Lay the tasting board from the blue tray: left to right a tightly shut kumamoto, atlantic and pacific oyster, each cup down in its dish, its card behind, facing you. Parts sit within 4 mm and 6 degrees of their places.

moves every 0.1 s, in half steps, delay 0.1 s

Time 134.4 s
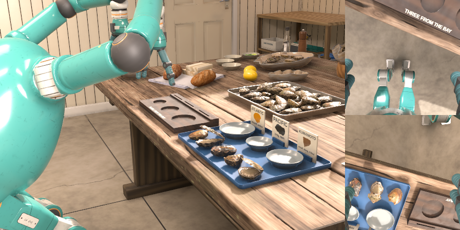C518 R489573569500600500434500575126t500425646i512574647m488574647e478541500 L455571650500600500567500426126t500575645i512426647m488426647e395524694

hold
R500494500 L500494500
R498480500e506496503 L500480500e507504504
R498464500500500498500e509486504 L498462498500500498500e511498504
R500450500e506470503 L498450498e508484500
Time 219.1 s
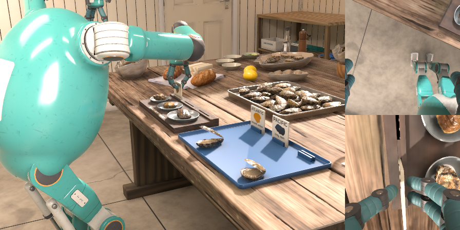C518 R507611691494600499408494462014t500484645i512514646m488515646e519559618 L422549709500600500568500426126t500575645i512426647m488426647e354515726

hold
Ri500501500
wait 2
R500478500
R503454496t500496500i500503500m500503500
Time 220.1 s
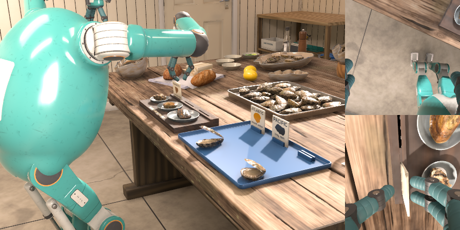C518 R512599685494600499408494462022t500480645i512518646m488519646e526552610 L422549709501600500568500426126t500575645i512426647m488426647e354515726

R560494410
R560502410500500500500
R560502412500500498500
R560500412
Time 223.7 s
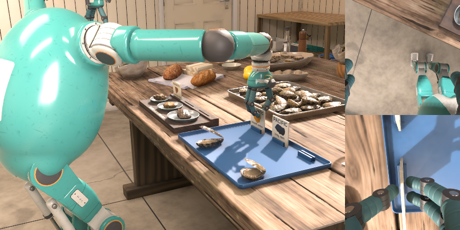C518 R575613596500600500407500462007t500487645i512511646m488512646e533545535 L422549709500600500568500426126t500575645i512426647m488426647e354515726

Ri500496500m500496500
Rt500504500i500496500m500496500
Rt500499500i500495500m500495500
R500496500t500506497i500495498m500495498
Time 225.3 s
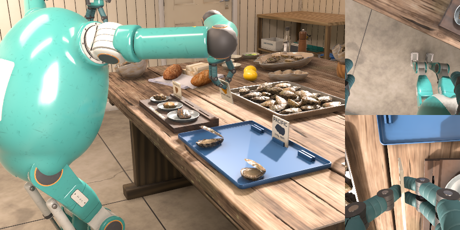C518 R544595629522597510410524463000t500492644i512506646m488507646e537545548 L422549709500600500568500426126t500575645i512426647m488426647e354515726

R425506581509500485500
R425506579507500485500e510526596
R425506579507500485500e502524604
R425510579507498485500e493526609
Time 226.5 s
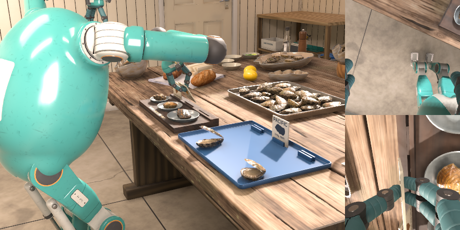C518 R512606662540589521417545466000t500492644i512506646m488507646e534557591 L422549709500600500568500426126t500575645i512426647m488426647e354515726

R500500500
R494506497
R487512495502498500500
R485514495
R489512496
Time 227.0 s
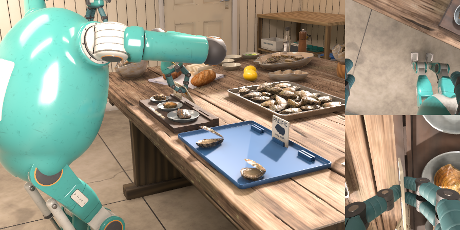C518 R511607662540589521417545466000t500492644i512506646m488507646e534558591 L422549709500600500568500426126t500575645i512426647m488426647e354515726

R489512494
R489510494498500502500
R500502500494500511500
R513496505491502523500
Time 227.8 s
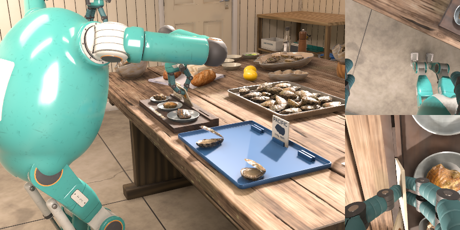C518 R512609662517598510409520463000t500492644i512507646m488507646e534558589 L422549709500600500568500426126t500575645i512426647m488426647e354515726

R524506513486502528500
R520510510489500524500
R515512507492500519500
R511510504496500511500
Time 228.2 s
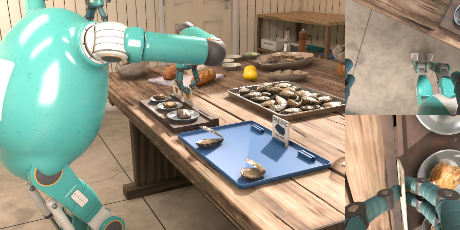C518 R516610664497600500407497463000t500492644i512507646m488507646e533559592 L422549709500600500568500426126t500575645i512426647m488426647e354515726

hold
R502502500
R500502500500500500500
hold
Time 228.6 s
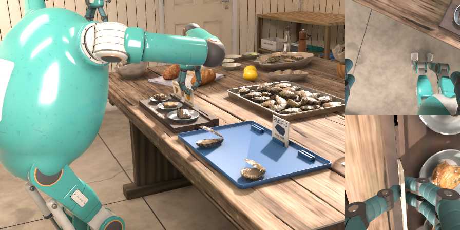C518 R517611664493600498407493463000t500492644i512507646m488507646e533559592 L422549709500600500568500426126t500575645i512426647m488426647e354515726

Rt500523487i500480489m500481490
Rt500508496i500493497m500493497
Rt500499500i500501500m500501500
Rt500498500i500502500m500502500
Rt500497500i500503500m500503500
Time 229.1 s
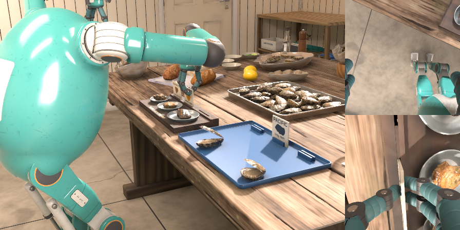C518 R517611664493600498407493463002t500490645i512509647m488509646e533560592 L422549709500600500568500426126t500575645i512426647m488426647e354515726

Rt500497500i500504500m500504500
Rt500494500i500507500m500506500
hold
Rt500497501i500504500
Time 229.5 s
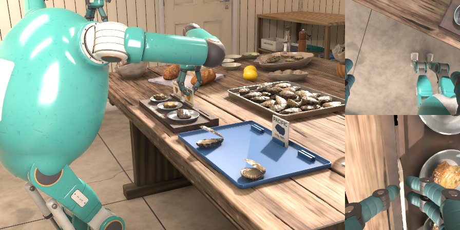C518 R517611664493600498407493463011t500486645i512513646m488513646e533560592 L422549709500600500568500426126t500575645i512426647m488426647e354515726

Rt500499501
Rt500499501m500501500
hold
hold
R500476500
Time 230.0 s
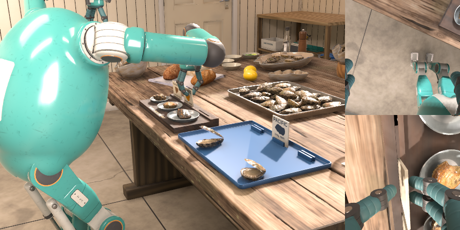C518 R517611664493600498407493463016t500483646i512516647m488516646e533560592 L422549709500600500568500426126t500575645i512426647m488426647e354515726

R503454496t500497500i500503500m500503500
R519442477
R534444450
R549462426
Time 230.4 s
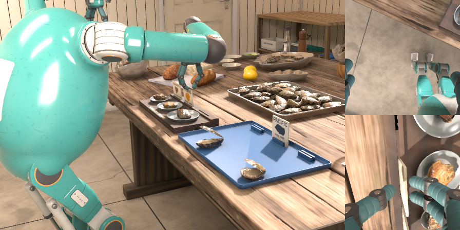C518 R520601661493600498407493463020t500481646i512518647m488518646e536554587 L422549709501600500568500426126t500575645i512426647m488426647e354515726

R558484413498500498500
R562496410
R563500408500500498500
R561500408
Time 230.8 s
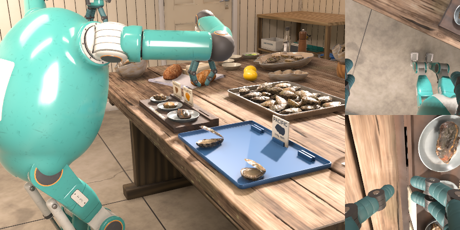C518 R531598645494600498407494463022t500480646i512519647m488519646e538551573 L422549709501600500568500426126t500575645i512426647m488426647e354515726

R560500410500500498500
R562502410
R560502410500500498500
R560500410500500498500
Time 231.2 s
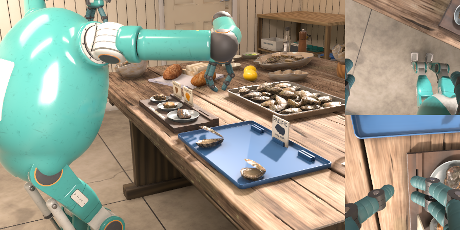C518 R547598623496600499407496463022t500480646i512519647m488519646e537546548 L422549709501600500568500426126t500575645i512426647m488426647e353515726

R563500408
R563500408500500498500
R560502410501500496500e474462444
R560500412
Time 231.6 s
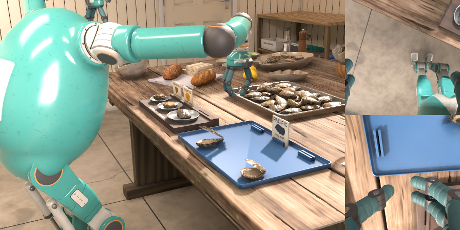C518 R561598603497600499407497463022t500480646i512519647m488519646e532539533 L422549709501600500568500426126t500575645i512426647m488426647e353515725

R562500410
R562502410500500498500
R562502410
R560504412500500498500
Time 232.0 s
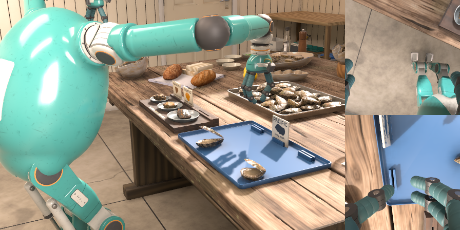C518 R575598583499600500407499463022t500480646i512519647m488519646e527533526 L422549709500600500568500426126t500575645i512426647m488426647e353514725

R555508417
R543518437498500498500
R528526459
R514520482
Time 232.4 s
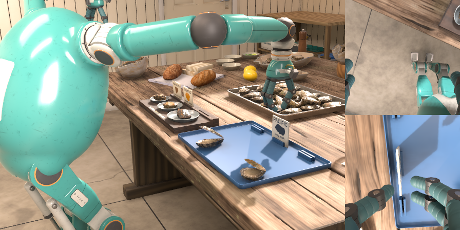C518 R585600568499600500407499463022t500480646i512519647m488519646e526533524 L422549709501600500568500426126t500575645i512426647m488426647e353514725

hold
hold
hold
R500500500
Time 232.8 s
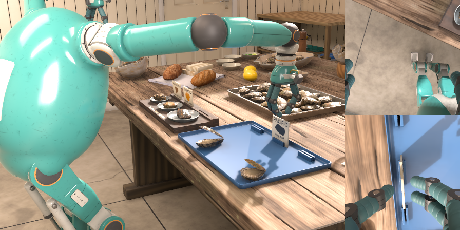C518 R587603566500600499407499463022t500480646i512519647m488519646e526534524 L422549709500600500568500427126t500575645i512426647m488426647e353514726

R500502500
R500514500
R500526500
R500532500
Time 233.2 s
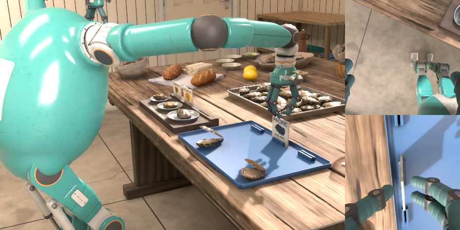C518 R587606566500600499407500463022t500480646i512519647m488519646e526535524 L422549709500600500568500426126t500575645i512426647m488426647e353514726

R500534500
R500530500498500498500
R500524500t500505500i500496500m500496500
R500516500i500495500m500495500
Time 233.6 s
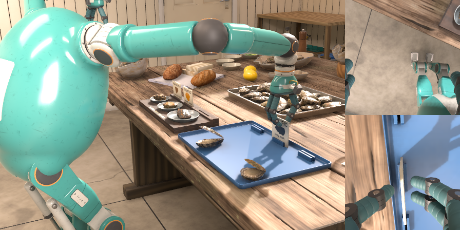C518 R587612566501600498407500463020t500481646i512518647m488518646e527537524 L422549709500600500568500426126t500575645i512426647m488426647e353514726

R500508500t500505500i500495500
Rt500505500i500495500m500495500
R500500500t500505500i500495500m500495500
Rt500505500i500495500m500495500
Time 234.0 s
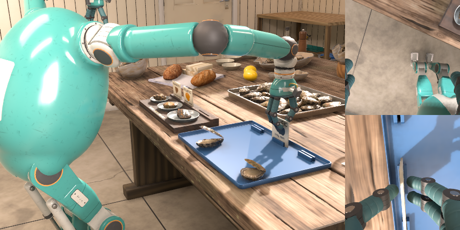C518 R587613566501600498407500463008t500488646i512512647m488512647e527538524 L422549709500600500568500426126t500575645i512426647m488426647e353514726

Rt500505500i500495500m500495500
Rt500505500i500495500m500495500
Rt500501500i500497500m500499500
Rt500513493i500490495m500490495
Rt500525485i500481490m500481490
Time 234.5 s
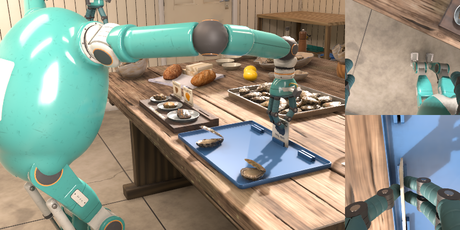C518 R587613566501600498407500463001t500490646i512509647m488509647e527538524 L422549709500600500568500426126t500575645i512426647m488426647e353514726

R500496500t500533476i500474484m500474484
R500478500t500532477i500475485m500475485
R500456502t500531478i500474485m500474485
R487436514500500498500
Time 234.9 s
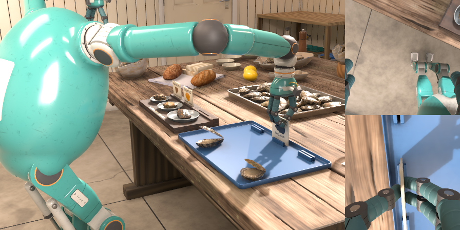C518 R587610566501600498407500463000t500493645i512507646m488508646e527536524 L422549709500600500568500426126t500575645i512426647m488426647e353514726

R472426527503500494500t500531479
R452438550506498491500
R434462565506498489500
R427484573507500487500
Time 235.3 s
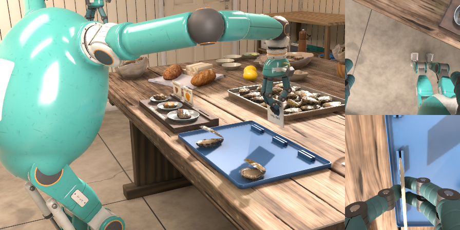C518 R579596574506600501408506462000t500493645i512507646m488508646e522527520 L422549709500600500568500426126t500575645i512426647m488426647e353514726

R426498575507500485500
R426506577509500485500
R426508577509500485500
R426512575509500485500
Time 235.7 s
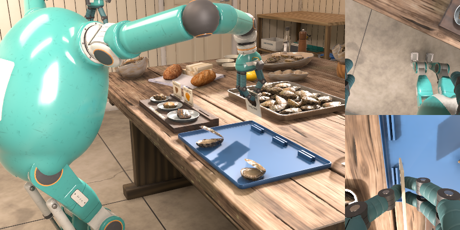C518 R565596588516598506409517463000t500493644i512507646m488508646e521525520 L422549709500600500568500426126t500575645i512426647m488426647e354514726

R426512575509498483500
R426512575509498483500e528536526
R426510577511500486500e536550544
R426510577509500485500e542564555
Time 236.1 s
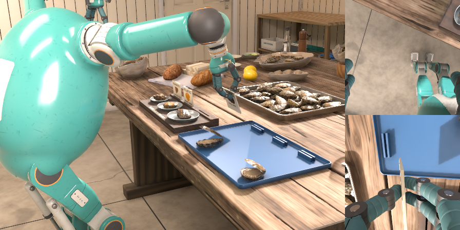C518 R546598607529595514413533463000t500493644i512507646m488508646e528534526 L422549709500600500568500426126t500575645i512426647m488426647e354514726

R428512576509500487500e543574574
R430516574508500489500e540576589
R433520570506500491500e534576598
R451522554504500493500e521558582
